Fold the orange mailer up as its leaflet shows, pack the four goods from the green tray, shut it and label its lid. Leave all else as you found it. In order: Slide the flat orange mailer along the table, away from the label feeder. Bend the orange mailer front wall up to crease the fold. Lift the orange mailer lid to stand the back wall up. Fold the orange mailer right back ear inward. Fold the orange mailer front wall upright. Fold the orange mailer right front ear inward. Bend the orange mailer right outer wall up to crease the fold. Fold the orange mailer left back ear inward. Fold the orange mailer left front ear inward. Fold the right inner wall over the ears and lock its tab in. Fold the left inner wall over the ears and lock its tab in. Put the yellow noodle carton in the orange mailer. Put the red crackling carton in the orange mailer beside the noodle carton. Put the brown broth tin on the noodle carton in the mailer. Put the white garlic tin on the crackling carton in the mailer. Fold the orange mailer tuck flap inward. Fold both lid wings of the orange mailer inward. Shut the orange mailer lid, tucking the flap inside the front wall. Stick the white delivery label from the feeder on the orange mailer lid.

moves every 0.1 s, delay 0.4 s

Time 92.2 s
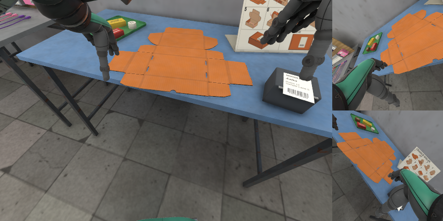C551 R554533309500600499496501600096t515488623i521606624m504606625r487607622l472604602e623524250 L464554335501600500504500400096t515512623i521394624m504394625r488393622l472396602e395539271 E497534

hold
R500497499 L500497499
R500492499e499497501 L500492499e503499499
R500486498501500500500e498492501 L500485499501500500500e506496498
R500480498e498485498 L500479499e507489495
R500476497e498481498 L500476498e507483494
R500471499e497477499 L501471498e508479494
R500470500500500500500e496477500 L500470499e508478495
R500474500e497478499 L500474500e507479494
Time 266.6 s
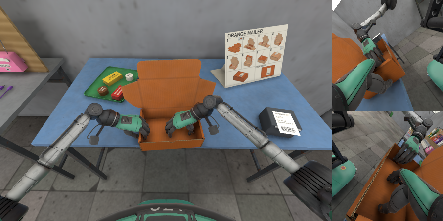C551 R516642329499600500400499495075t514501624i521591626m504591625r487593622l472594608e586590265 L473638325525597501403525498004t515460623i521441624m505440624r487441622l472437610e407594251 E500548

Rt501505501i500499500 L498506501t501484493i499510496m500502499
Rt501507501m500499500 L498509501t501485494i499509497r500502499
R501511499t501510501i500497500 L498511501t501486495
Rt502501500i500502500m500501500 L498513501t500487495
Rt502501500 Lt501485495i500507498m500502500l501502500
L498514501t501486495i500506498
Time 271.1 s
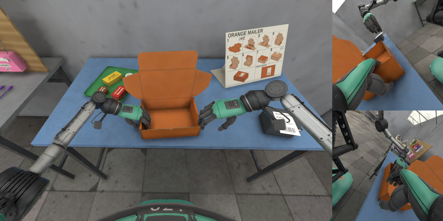C551 R543612319480598499402481504057t515511624i521583625m504583625r487584622l473586609e610579247 L473638339528596499404528501022t516469624i521430625m504434625r487433622l473430609e414592263 E500548

L495453496499500494500i500499500m500496500l500497500
L485457486500500490500
L479464477500500488500t500502500
L483478480500500491500
L492491490
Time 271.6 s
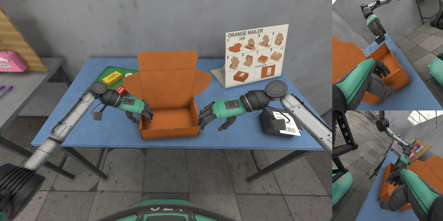C551 R543612319480598499402481504057t515511624i521583625m504583625r487584622l473586609e609579247 L474625339522598498402522498036t515478624i521426625m504428625r487427622l472425609e412590265 E500548

L499499498499500499500
hold
hold
hold
hold
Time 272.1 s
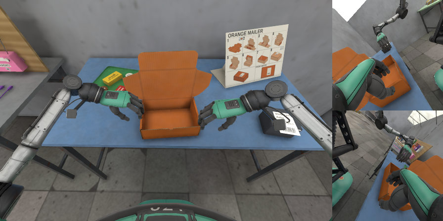C551 R543612319481598499402481504057t515511624i521583625m504583625r487584622l473586609e610579248 L468610332536593499407536498041t515481624i521425625m504425625r487425622l473423609e405589258 E500548

R500500499 L500501499
R500500499 L500501499
L500501499
hold
hold
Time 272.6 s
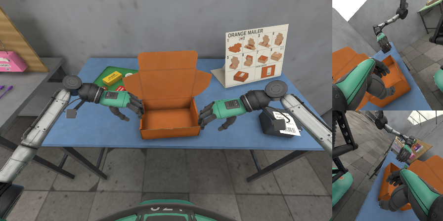C551 R543612319480598499402481504057t515511624i521583625m504583625r487584622l473586609e610579247 L468610332536593498407536498041t515481624i521425625m504425625r487425622l473423609e405589258 E500548

L505495484504488492500
L510490468507476484500
L512487456508470480500
L512485456508469480500e517511398
L513485457508467480500
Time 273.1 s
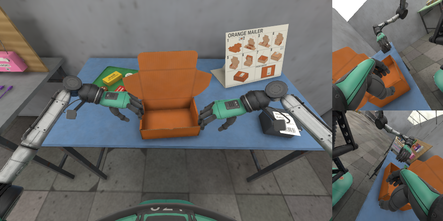C551 R543612319480598499402481504057t515511624i521583625m504583625r487584622l473586609e610579247 L469610330539592502408539494041t515481624i521425625m504425625r487425622l473423609e404590253 E500548

L512486461507468482500
L506491475504479489500
L502496490
hold
hold
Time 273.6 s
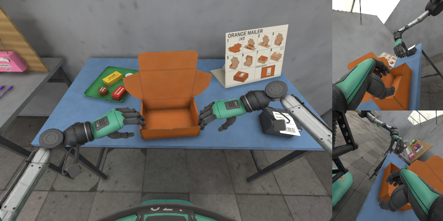C551 R543612319480598499402480504057t515511624i521583625m504583625r487584622l473586609e610579247 L475603311555573540440568459041t515481624i521425625m504425625r487425622l473423609e413594204 E500548

hold
L500499499500500500500 B501503497
B503511487
L499500500 B506522471
B510535456
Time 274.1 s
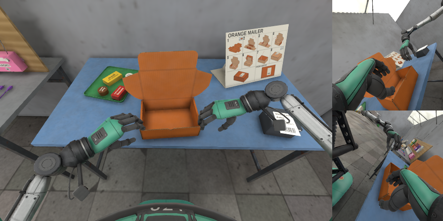C551 R543612319481598499402481504057t515511624i521583625m504583625r487584622l473586609e610579247 L475602308555571545445571455041t515481624i521425625m504425625r487425622l473423609e417592197 E500548

B514545443
B517553433
B520558425
B521561421
B521561421
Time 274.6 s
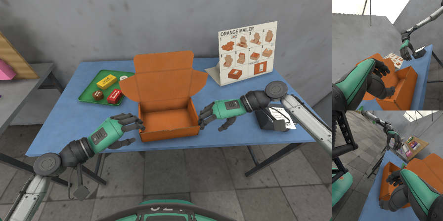C551 R543612319480598499402480504057t515511624i521583625m504583625r487584622l473586609e609579248 L475602308554571545445571455041t515481624i521425625m504425625r487425622l473423609e416592198 E500548

B519559425
B518554431
B515546441
B512536453
B507525468
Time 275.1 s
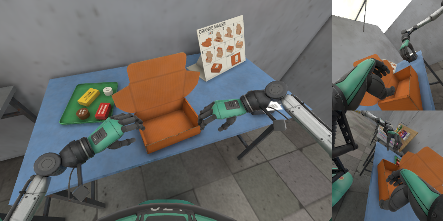C551 R543612319481598499402481504057t515511624i521583625m504583625r487584622l473586609e610579247 L475602308555571545445571455041t515481624i521425625m504425625r487425622l473423609e417592197 E500548

B504513483
hold
hold
hold
hold
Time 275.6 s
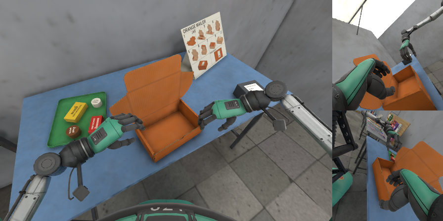C551 R544612319481598499402481504057t515511624i521583625m504583625r487584622l473586609e611579247 L475602308555571545445571455041t515481624i521425625m504425625r487425622l473423609e418592197 E500548

hold
hold
hold
hold
E505500
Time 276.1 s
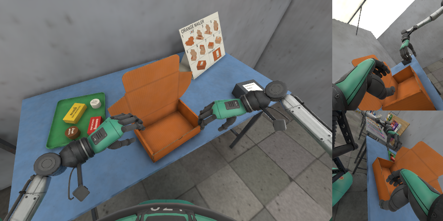C551 R543612319480598499402481504057t515511624i521583625m504583625r487584622l473586609e610579247 L475602308555571545445571455041t515481624i521425625m504425625r487425622l473423609e417592197 E500548

E524499
E555497
E588494
E607492
E606492
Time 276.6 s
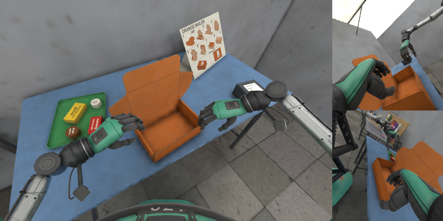C551 R544612319480598499402480504057t515511624i521583625m504583625r487584622l473586609e610579246 L475602309555571544445571456041t515481624i521425625m504425625r487425622l473423609e417592198 E500548

E583494
hold
hold
hold
hold
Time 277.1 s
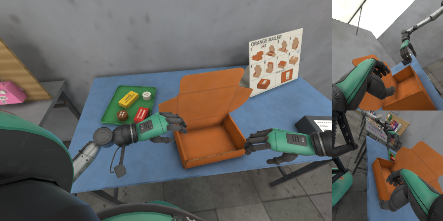C548 R580613288482598508415481549057t515511624i521583625m504583625r487584622l473586609e605580193 L514603310569571514431571486041t515481624i521425625m504425625r487425622l473423609e411593239 E528546

hold
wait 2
R517500489 L481504508494491501500t500502500i500498500m500498500r500498500l500498500
R535500478 L462509517487481502500t500503500i500497500m500497500r500497500l500497500
R548500469 L453512525483474504500t500505500i500496500m500496500r500495500l500496500
R551500467 L455512532482472505500t500503500i500498500m500498500r500497500l500498500
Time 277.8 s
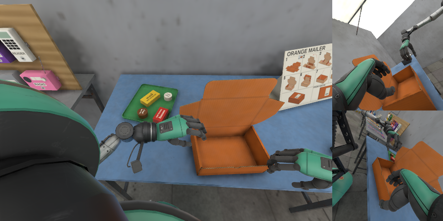C548 R584613281483598510419481556057t515511624i521583625m504583625r487584622l473586609e601580185 L521603309570571508430571492041t515481624i521425625m504425625r487425622l473423609e412593246 E533546

R552500467 L460512540482470506500t500505500i500496500m500496500r500495500l500496500e508499484
R548500471 L465512545482469506500t500502500i500498500m500498500r500498500l500498500e520511490
R531500481 L471511549483469507500t500505500i500494500m500495500r500495500l500497500e525520503
L475511551484468508500t500502500i500498500m500498500r500499500l500498500e526524517
R501500499 L478509554485468509500t500506500i500494500m500494500r500495500l501497501e528527529
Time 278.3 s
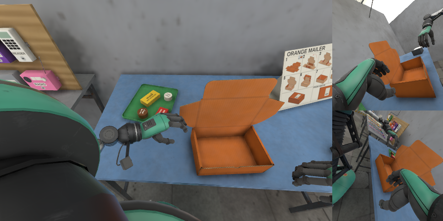C548 R603613269483598510419480556057t515511624i521583625m504583625r487584622l473586609e604573176 L502608320562577514436560452049t515485624i521421625m504421625r487420622l473419609e410587235 E533546

L481509555485467509500t500502500i500498500m500498500r500498500l500497500e527527541
L484508556486467509500t500506500i500494500m500494500r500494500l500495499e526524551
L486508557487467509500t500502500i500498500m500498500r500498500l500498499e535522555
L488507556488467509500t500506500i500494500m500494500r500494500l499493498e540517559
L490506555488467509500t500502500i500498500m500498500r500498500l499494498e537509564
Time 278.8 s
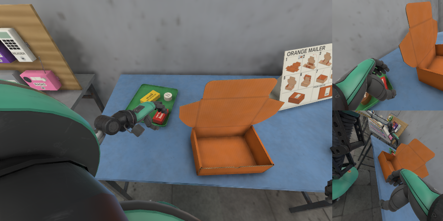C548 R614613262483598510419480556057t515511624i521583625m504583625r487584622l473586609e604571175 L490614342545587518463536414059t515490624i521416625m504416625r487416622l473414609e420596240 E533546

L490506554489466509500t500506500i500495500m500494500r500494500l499493498e537501565
L489505554490466509500t500503500i500498500m500498500r500498500e542494563
L489506552490466509500t500506500i500495500m500495500r500494500l499494498e545487561
L490505551491466508500t500502500i500497500m500498500r500498500l500497499
L490505550492466507500t501505500i500495500m500495500r500495500l500495498
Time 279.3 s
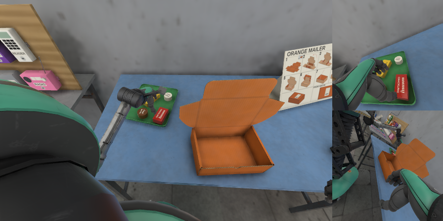C548 R614613262483598510419480556057t515511624i521583625m504583625r487584622l473586609e604571175 L482619372520597514518510402072t515496624i521410625m504410625r487409622l473409609e440605274 E533546

L490504545493468506500m500496500
L493502529495479504500
Lt500501500
hold
L499498499501500501500
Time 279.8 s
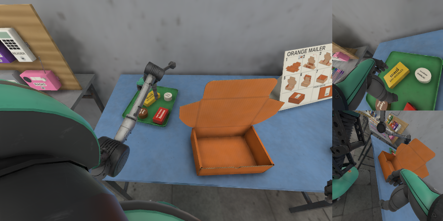C548 R614613262483598510419481556057t515511624i521583625m504583625r487584622l473586609e604571174 L476623396503600503569500427085t515503624i521403625m504404625r487403622l472403606e461594303 E533546

L500499500
hold
hold
hold
R500500501 L501499500
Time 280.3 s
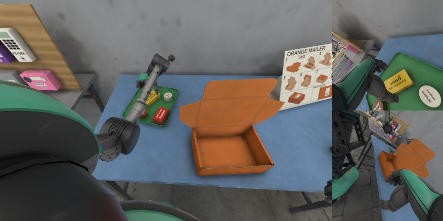C548 R614613262483598510419480556057t515511624i521583625m504583625r487584622l473586609e604571175 L475624401500600500577500437088t515505624i521402625m504402625r487402622l472402605e464590307 E533546

hold
hold
hold
L500513500500502500500t500499500m500501500r500503500l500502501
L500525500500503500500t500494501i500503500m500502500r500504500l500503501
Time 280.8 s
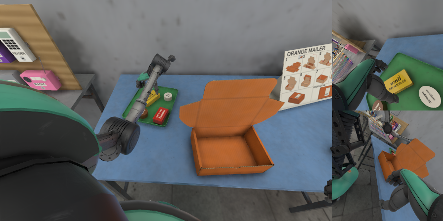C548 R614613262483598510419480556057t515511624i521583625m504583625r487584622l473586609e604571175 L475624401500600500577500437088t515505624i521402625m504402625r487402622l472402605e464590307 E533546

L500531500500503500500t500498500i500502500r500501500l500502501
L500526500t500496500i500504500m500505500r500505500l500503501
L500523500t500497499i500504500m500505500l500503502
L499521500i500504500m500505500l500502501
L499513500t499500500i500500499m500501500r500502500l500502501
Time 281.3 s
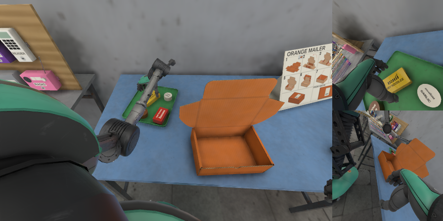C548 R614613262483598510419480556057t515511624i521583625m504583625r487584622l473586609e604571175 L475631401500600500575500434083t515501625i521404626m504403625r487405622l473404607e463591305 E533546

Lt500494501i500503500m500502500
Lt500498500i500502500
Lt500495500r500502500l500502501
L500500500t500501499i500502500m500502500
Lt500498500i500502500m500501500r500503500l500503501
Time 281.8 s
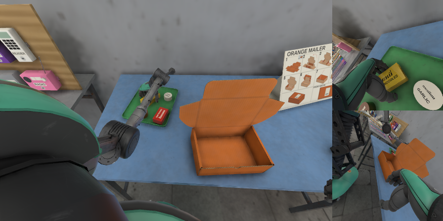C548 R614613262483598510419480556057t515511624i521583625m504583625r487584622l473586609e604571175 L475640401500600500575500434076t515499624i521408625m504408625r487409622l473407608e463592304 E533546

Lt500494500i500505500m500503500
Lt500496500m500505500r500504500l500503500
Lt500496500i500502500m500501500l500502500
Li500502500m500502500r500502500
Li500501500r500504500l500504500
Lt500495500i500503500m500502500r500505500l500505500
Lt500490500i500506500m500503500
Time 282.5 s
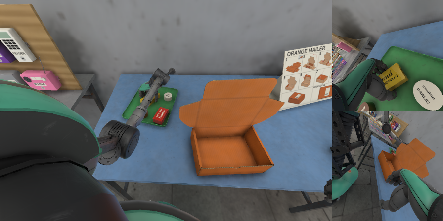C548 R614613262483598510419480556057t515511624i521583625m504583625r487584622l473586609e604571175 L475640401500600500575500434063t515491624i521414625m504412625r487413622l473411609e463592304 E533546

Lt500487499i500507500m500504500r501500500l499499500
Lt500502500i500501500m500502500r500499500
Lt500502500m500502500r500500499l499500500
Lt500497500i500502500m500501500r500501500l500505500
Lt500490499i500504500m500502500
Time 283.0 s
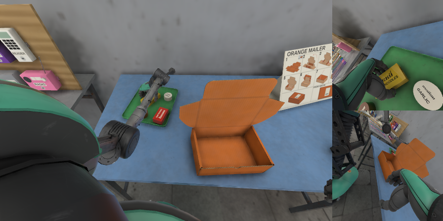C548 R614613262483598510419480556057t515511624i521583625m504583625r487584622l473586609e604571175 L475640401500600500575500434054t515486624i521417625m504416625r488417622l473416609e463592304 E533546

Lt501485498i500507499m500503499r500502500
hold
L500500500i500508499m500504499
Li500508500
Lm500504500
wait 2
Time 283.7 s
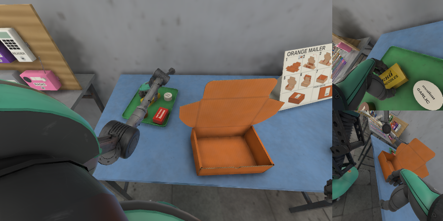C548 R614613262483598510419480556057t515511624i521583625m504583625r487584622l473586609e604571175 L475640401500600500575500434053t516485624i521417625m504417625r487418621l472420609e463592304 E533546

L500482500
L501467496499502500500
L503464479494509499500
L506475458488518498500
R500499499 L508482442485524497500e480520471
L509485434484527496500e478520468
L510488431485528495500e475517466
L512490430487527493500e473514467
